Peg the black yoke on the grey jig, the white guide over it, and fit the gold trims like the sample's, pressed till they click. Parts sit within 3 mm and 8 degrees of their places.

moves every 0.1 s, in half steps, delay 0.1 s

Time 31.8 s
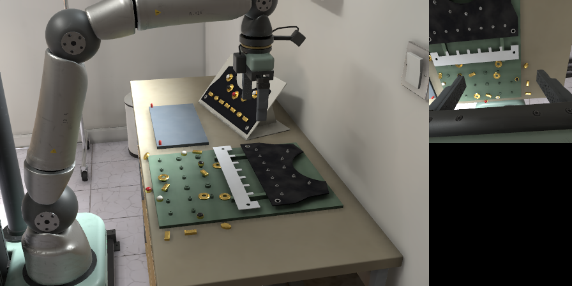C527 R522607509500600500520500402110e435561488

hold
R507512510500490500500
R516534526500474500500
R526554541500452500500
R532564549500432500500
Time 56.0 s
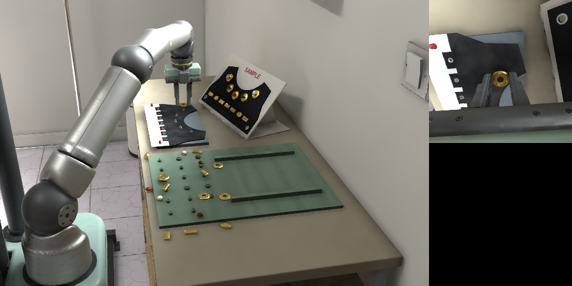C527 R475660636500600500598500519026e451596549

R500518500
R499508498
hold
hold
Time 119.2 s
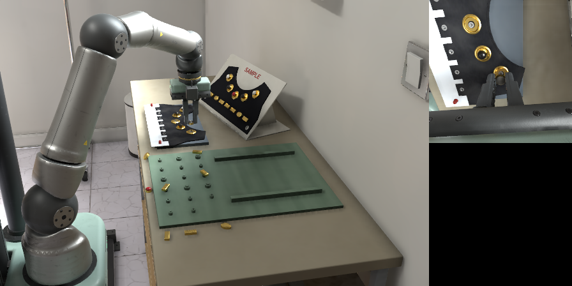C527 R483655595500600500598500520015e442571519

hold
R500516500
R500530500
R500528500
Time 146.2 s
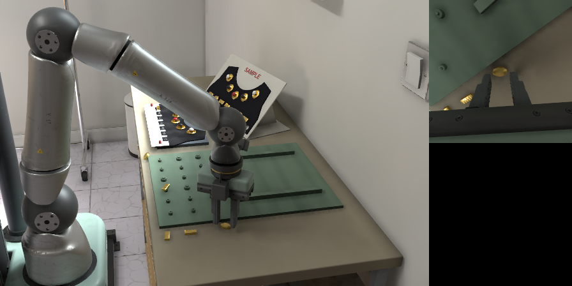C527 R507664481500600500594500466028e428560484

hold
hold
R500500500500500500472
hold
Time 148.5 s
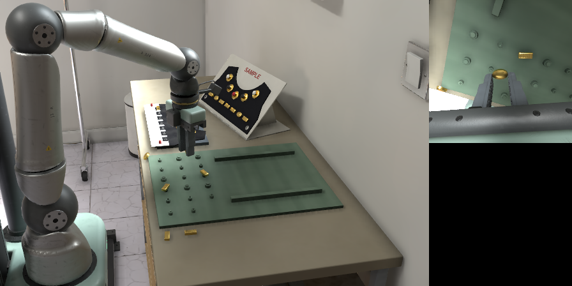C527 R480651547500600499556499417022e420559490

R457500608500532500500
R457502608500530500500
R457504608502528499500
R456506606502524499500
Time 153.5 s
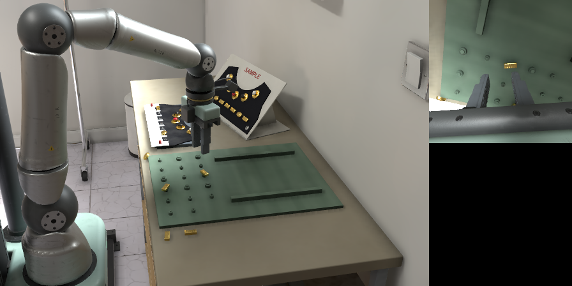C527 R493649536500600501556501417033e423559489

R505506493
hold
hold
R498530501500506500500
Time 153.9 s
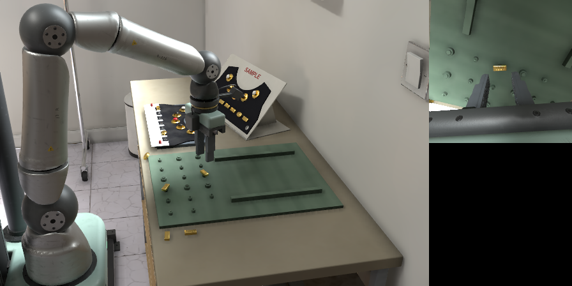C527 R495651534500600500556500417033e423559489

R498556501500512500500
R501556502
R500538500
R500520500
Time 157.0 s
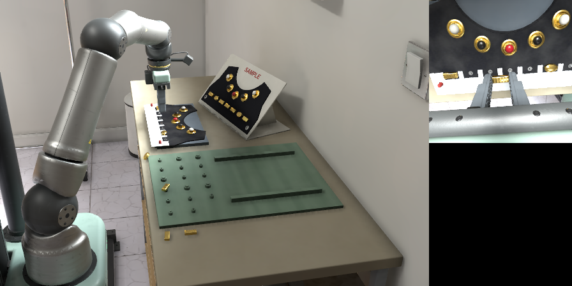C527 R458655619500600499520499402025e440578533

R497506508
hold
hold
R502514499
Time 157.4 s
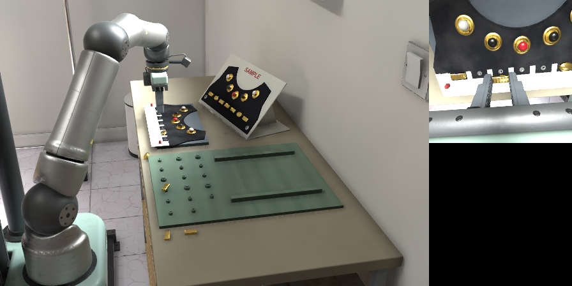C527 R458656621500600500519500402025e440578534

R502530499
R500530500
R500518500
R500514500
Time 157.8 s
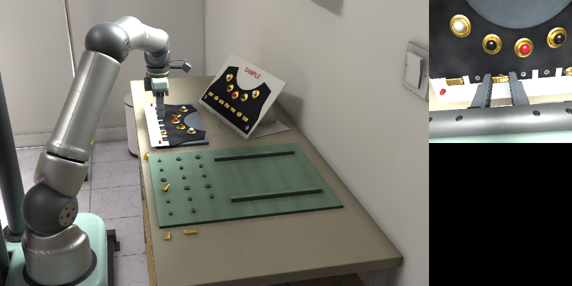C527 R458661620500600500519500402025e440579535

R500514500
R500518500
R500522500
R500528500
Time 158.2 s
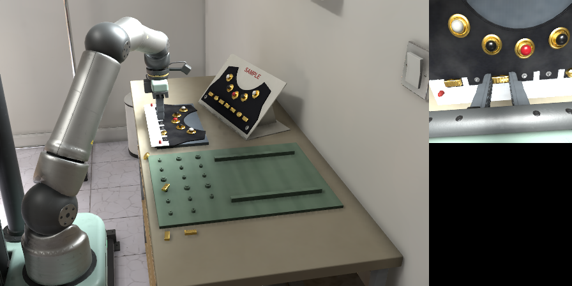C527 R458662620501600500519500402025e440579535

R500532500
R500532500
R500528500
R500518500
R500510500
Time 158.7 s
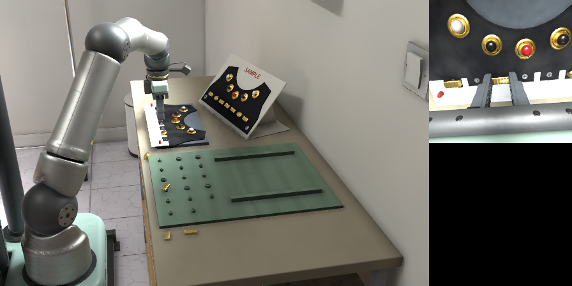C527 R458662621501600500519500402025e440579535

R500502500
R500496500
R500494500
hold
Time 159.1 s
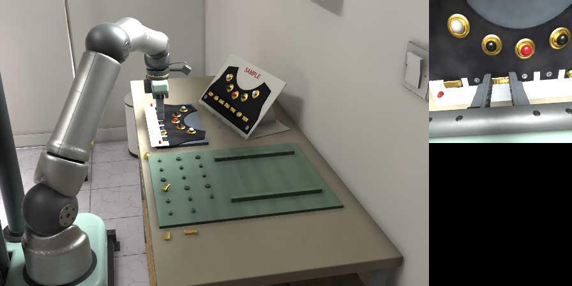C527 R458662620500600500519499402025e440579535

hold
hold
R500504500
R500510500501500502510
R500508500500500500503
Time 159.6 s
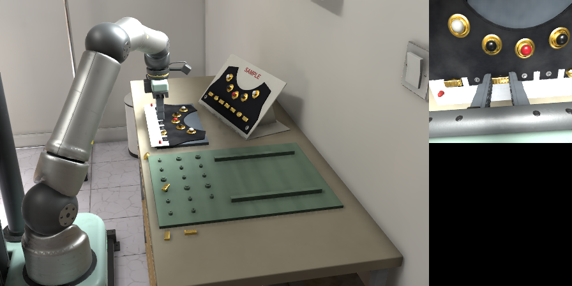C527 R458662621500600500519500402025e440579535

R500502500500500500500
R500492500
R500482500
R498484501
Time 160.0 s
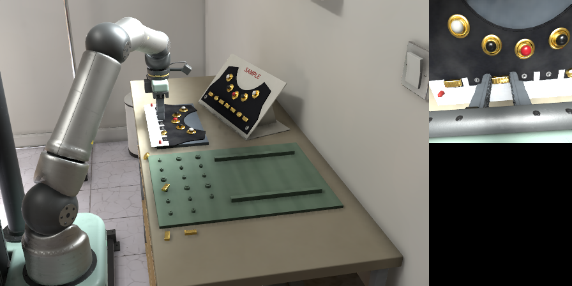C527 R458661620500600500519500402028e440579535

hold
hold
R500500500500500500472
hold
hold
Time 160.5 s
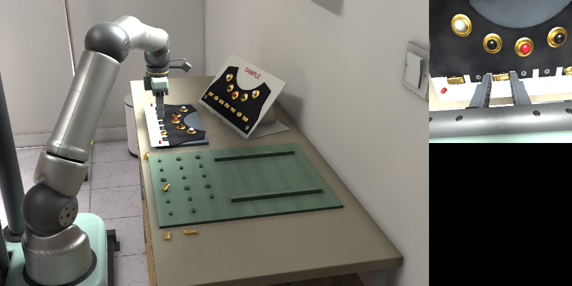C527 R458660621500600500519500402013e440579535

hold
R499502498
R499508498
R500512500
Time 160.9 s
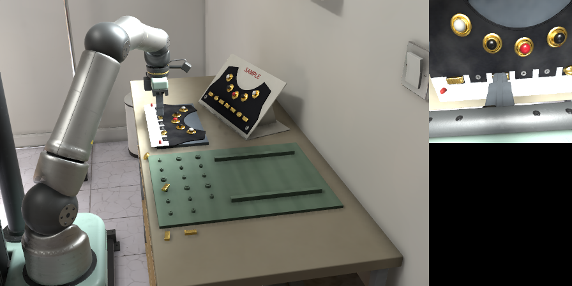C527 R458661620500600500519500402000e440579535

hold
hold
R501514502
R500522500
R500530500
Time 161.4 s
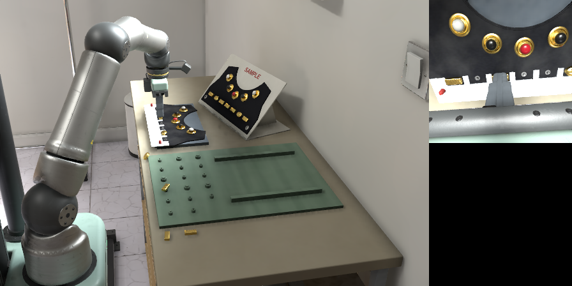C527 R458661620500600501519500402000e440579535

R500536500
R500538500
R501534502
R501524502
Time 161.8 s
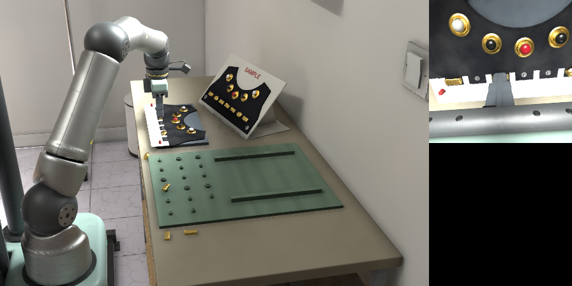C527 R458661620500600501519501402000e440579535

R501514502
R501508502
R501504502
hold
hold
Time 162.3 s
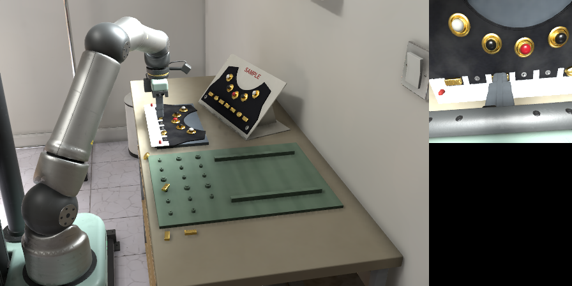C527 R458661620500600500519500402000e440579535

R501478497500498500500
R502450490500496500519
R505434461502490499500
R510438429500482500500
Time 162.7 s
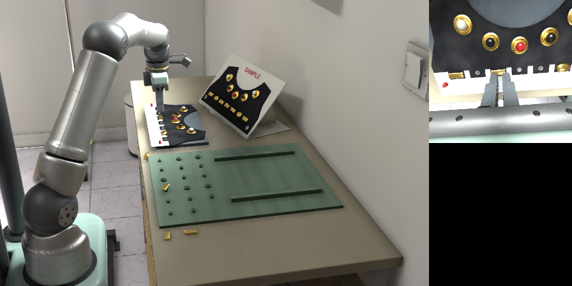C527 R458654618500600500522500402019e439578533

R513454403500476500500
R515476391500472500500
R515490386498468501500
R515496386498466501500
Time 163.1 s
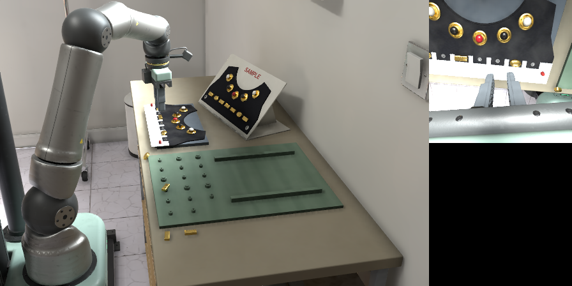C527 R461646597500600501540500408019e434567515

R515500386500464500500
R515500386500462500500
R517500385498462501500
R517500385498462501500
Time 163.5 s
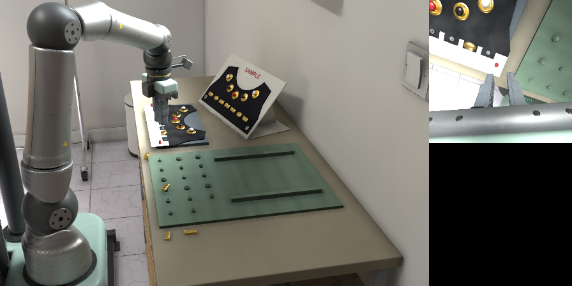C527 R465645568500600501567501426019e420560494

R515500386497462499500
R515500386497464499500
R515500386498466501500
R516502388500468500500
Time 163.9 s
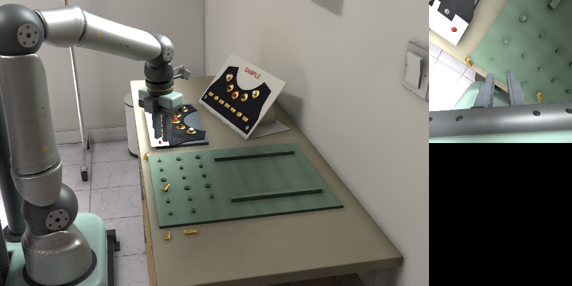C527 R468646543500600500585500447019e406559482

R516508388500472500500
R515512391498476501500
R513520417497482499500
R510524445497488499500
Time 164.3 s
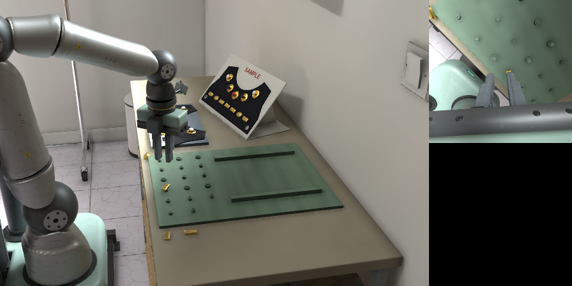C527 R471648520500600501593500463019e397560476

R504518473
hold
R500500500
hold
R501504502
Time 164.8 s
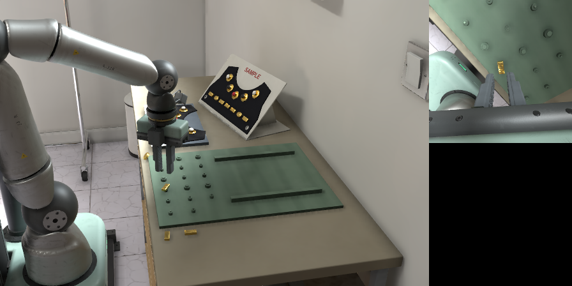C527 R471651517500600500594500465019e397560476

R501530502500498500500
R502554499500496500500
R502552499
R500538500
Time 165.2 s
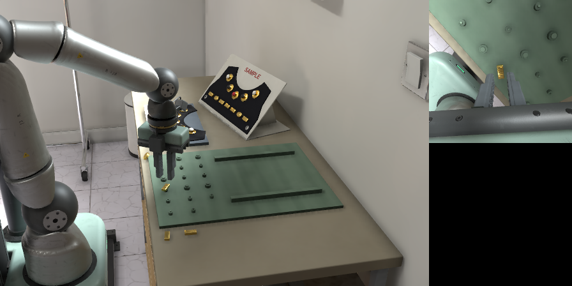C527 R471657517500600500594500466019e400560477

R498520501
R500506500
hold
R500500500500500500481
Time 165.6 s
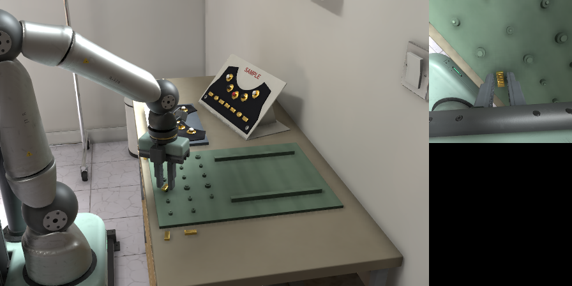C527 R471662517500600500594500467019e402559479

hold
hold
hold
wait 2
R500476504
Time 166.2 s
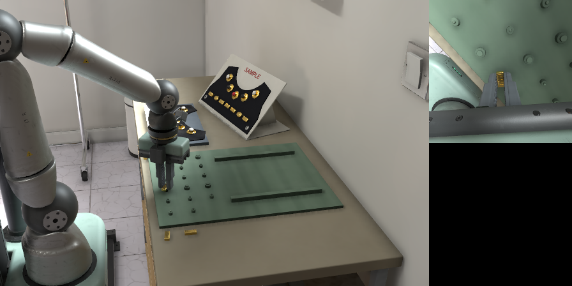C527 R471662517500600500594500467010e402559479

R498454517500498500500
R493450551500492500500
R489460587500488500500
R486476607500486500500
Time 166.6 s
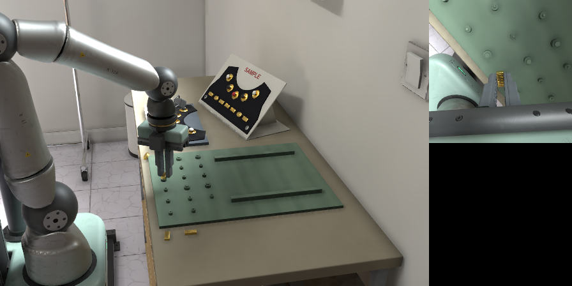C527 R471654522500600500595500469010e401560478

R485490614502482499500
R486498616503480501500
R486500616501480502500
R486500616500478500500
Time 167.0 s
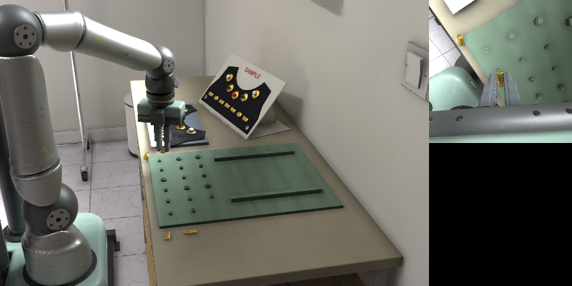C527 R467651550500600500599500484010e414559488

R484500617502478499500
R484500617503478501500
R486502616502478499500
R486502616502478499500
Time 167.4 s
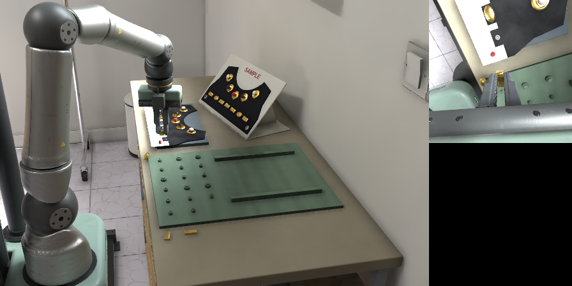C527 R464651572500600500600500498010e424561498

R485504614500480500500
R485508614500482500500e540534585
R487512608502486499500e530538584
R490520584502490499500
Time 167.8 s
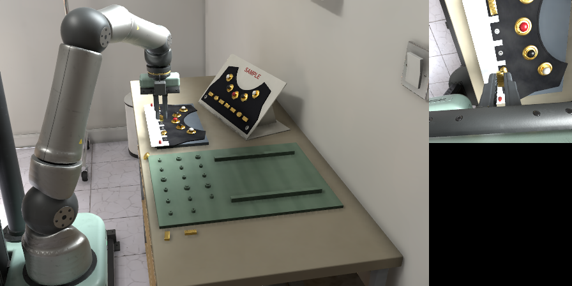C527 R461652601500600499599500515010e437569520

R493526556503494501500
R496516527503496501500
R499506507
R500500500500500500500
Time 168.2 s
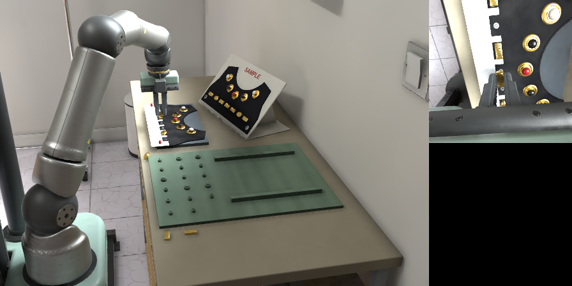C527 R459656612500600500598500520010e439573526

hold
R500502500
R500516500
R502528499
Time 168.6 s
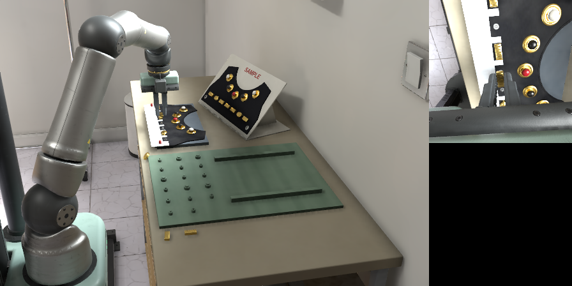C527 R459656612500600500598500519010e439574527

R501528497
R499520498
R500514500
R500514500
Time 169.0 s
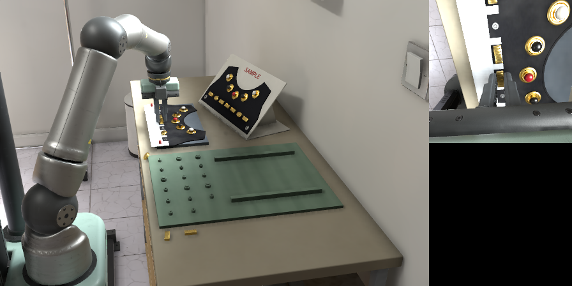C527 R459661611500600500598500519010e440574528

R500516500
R500522500
R500526500
R500530500
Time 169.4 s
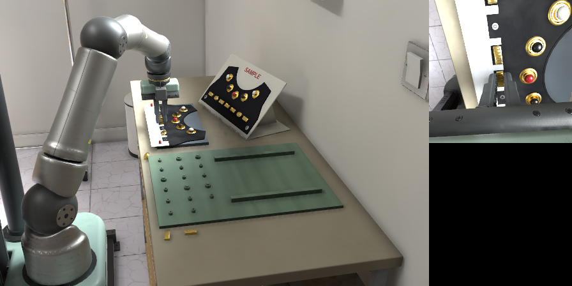C527 R459662611500600501598500519010e440574528

hold
hold
R500516500
R500508500
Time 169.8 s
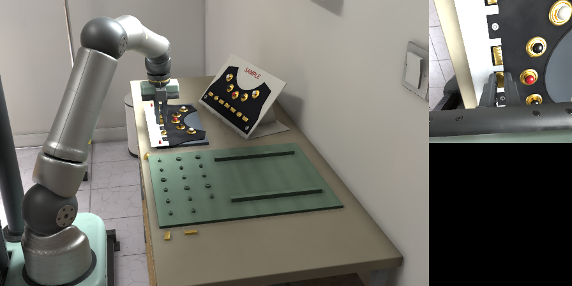C527 R459662611500600501598500519010e440574528

R500500500
R500494500
R500492500
R500494500
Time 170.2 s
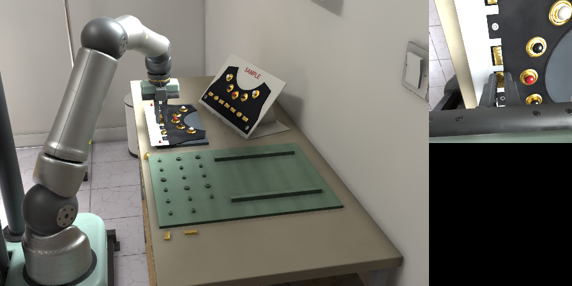C527 R459662611500600500598500519010e440574528

hold
hold
R500502500
R500506500500500500510
R500506500500500500507
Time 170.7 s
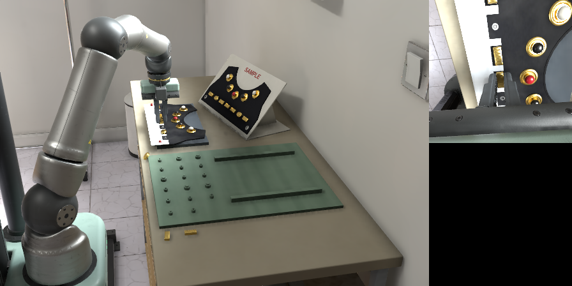C527 R459662611500600500598500519020e440574528

hold
hold
R500496500
R500472496
R502452490
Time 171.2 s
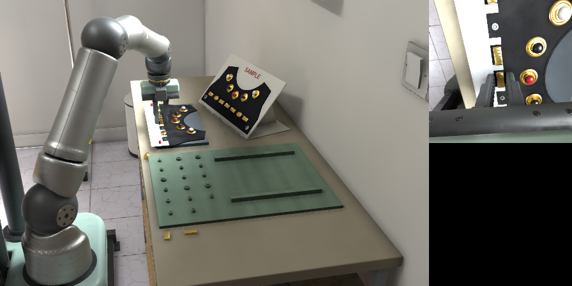C527 R459661611500600500598500519017e440574527

R501464493e479490491
Re471494504
R498500501e472496510
Re473496509
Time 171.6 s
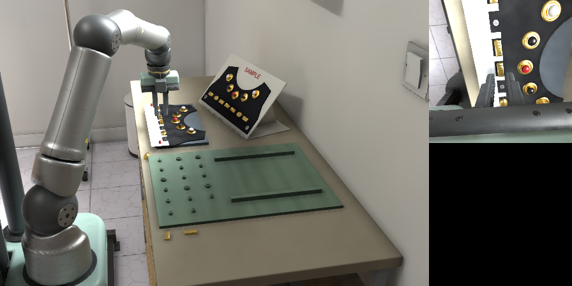C527 R459655610500600500598500519017e435572527

Re473498509
Re472500510
R505488475499500498503
R509468432499502498500
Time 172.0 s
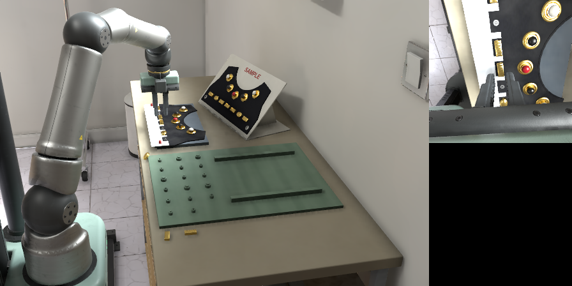C527 R460655610500600500598500519017e430572528

R514464398
R512478385500502500500
R513492383500504500500
R514498380
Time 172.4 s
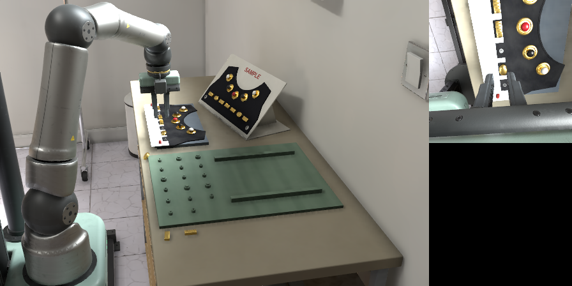C527 R462649587501600500598499518020e424562507

R515500382498504501500
R515500382498504501500
R515500382498504501500
R514500380498504501500
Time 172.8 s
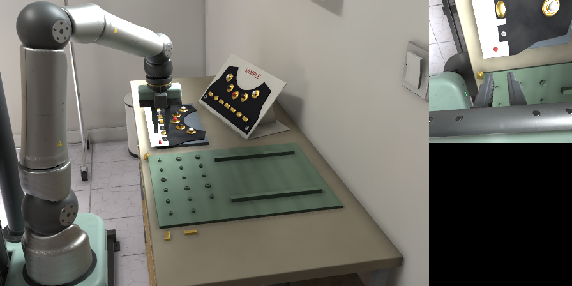C527 R465649564500600500599500515020e418559493

R515500382498504501500
R517498381500506500500e464502426
R517500381
R515500382497504499500
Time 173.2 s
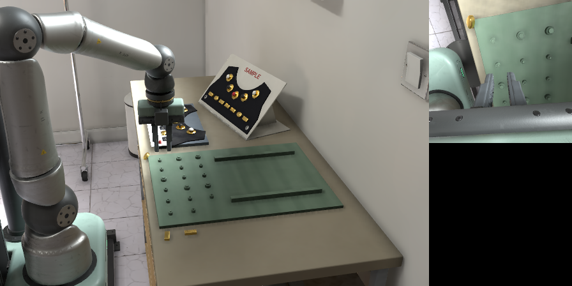C527 R468649538500600501599500511020e410559476

R515500382497504499500
R515498382498504501500
R516500379498504501500
R517500381497504499500e465516459
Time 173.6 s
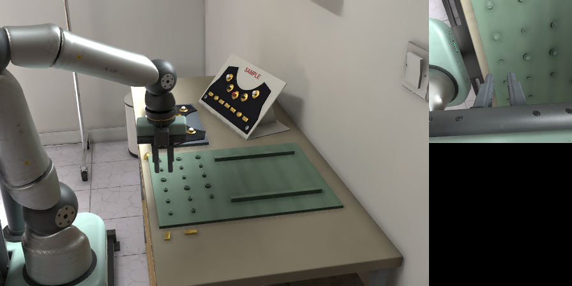C527 R471649511500600501600500509020e400561464

R517502381499504498500e476520445
R517508381e484522443
R513516396497502499500e491518457
R510524425e498508479
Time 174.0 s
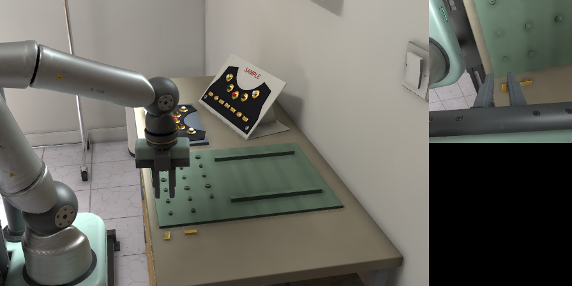C527 R475651482500600501600500506020e393566450

R508520455497502499500e503500496
R506508481e504498503
hold
hold
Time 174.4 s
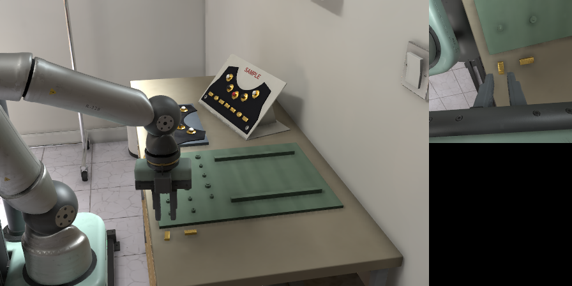C527 R476654474500600500600500505020e394567449

R500500500
R500516500
R502544499500498500500
R502556499
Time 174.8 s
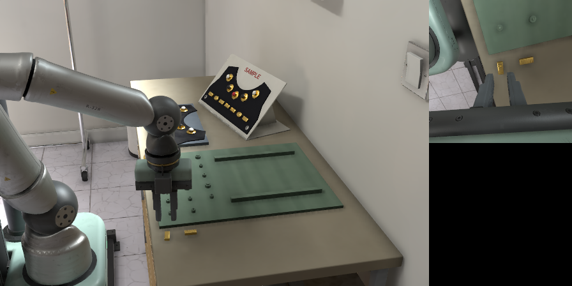C527 R476657474500600500600500505020e395566451

R500546500
R500528500
R500512500
hold
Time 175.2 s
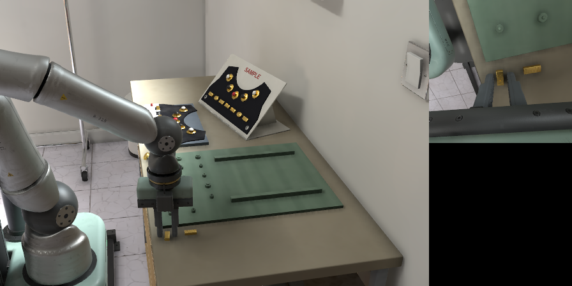C527 R476666474500600500600500506020e399564454

hold
R500500500500500500480
hold
hold
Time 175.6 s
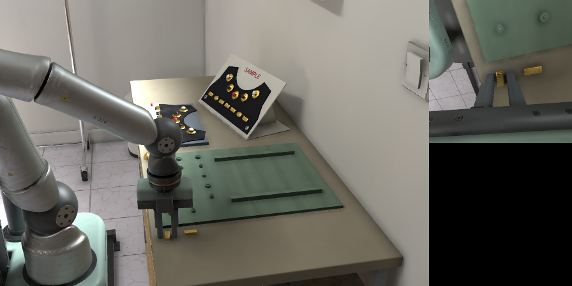C527 R476666474500600500600500506010e399564454

hold
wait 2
R500472504
R498446514
R494438548500498500500
